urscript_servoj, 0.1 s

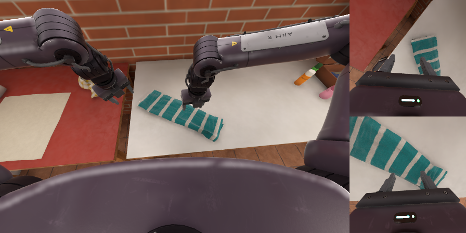R joints 112 31 -113 117 -72 4 -12, 429 -99 122, 13 -1 -99, 11 -99 3, 69. L joints 125 54 -116 125 -75 4 18, 452 206 187, 27 -1 -96, 60 -78 17, 69. Torso joints 674. Base. Camera 121 -2 587, 48 -2 -88, -4 -100 0
servoj([1.9551, 0.5332, -1.9655, 2.0472, -1.2494, 0.0746, -0.2035]) # right
rq_move(94) # right
servoj([2.1763, 0.9360, -2.0211, 2.1817, -1.3046, 0.0617, 0.3194]) # left
rq_move(95) # left
set_torso([0.674])
set_base([0.000, 0.000, 0.0000])

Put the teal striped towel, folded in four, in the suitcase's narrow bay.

servoj([1.9068, 0.4810, -1.9550, 1.9579, -1.2470, 0.0889, -0.1026]) # right
